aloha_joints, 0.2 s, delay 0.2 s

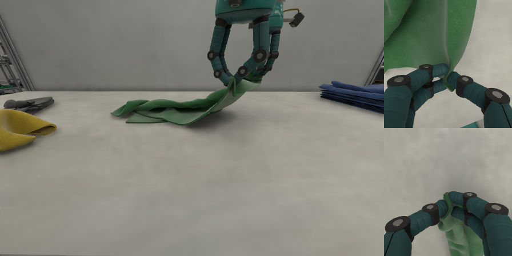R joints 117 56 -77 71 96 -92 -138, 626 -196 928, 4 -2 -100, -100 0 -4, 0, tips 0 -7 142, 12 8 145, -12 10 145. L joints 127 30 -81 88 -81 86 -40, 470 -79 920, 7 1 -100, -58 -81 -4, 0, tips 0 7 142, 12 -8 144, -12 -7 144. Torso joints 387. Base. Head 0 25. Camera 188 0 944, 91 0 -42, 0 -100 0
[2.223, 0.518, -1.412, 1.535, -1.409, 1.509, -0.698, 0.00, 0.000, 0.007, 0.142, 0.012, -0.008, 0.144, -0.012, -0.007, 0.144, 2.033, 0.972, -1.351, 1.247, 1.681, -1.612, -2.417, 0.00, 0.000, -0.007, 0.142, 0.012, 0.008, 0.145, -0.012, 0.010, 0.145, 0.387, 0.000, 0.000, 0.000, 0.001, 0.436]

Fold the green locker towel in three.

[2.275, 0.651, -1.363, 1.667, -1.394, 1.563, -0.833, 0.00, 0.000, -0.017, 0.127, 0.012, 0.011, 0.135, -0.012, 0.011, 0.135, 2.115, 1.009, -1.342, 1.354, 1.686, -1.620, -2.324, 0.00, 0.000, 0.016, 0.128, 0.012, -0.012, 0.134, -0.012, -0.011, 0.135, 0.387, 0.000, 0.000, 0.000, 0.001, 0.433]
